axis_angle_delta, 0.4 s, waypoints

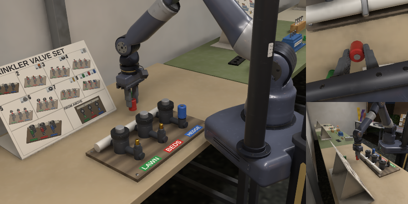R 451 301 63, 1 0 -100, -52 85 0, 29. Base. Camera -670 701 646, 82 -36 -44, -42 -91 -5

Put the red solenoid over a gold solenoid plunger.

position: -5.9 -0.2 5.5; rotation: 0.00 0.00 1.00 32.5; gripper: 2.1
base: 0.0 0.0 0.0
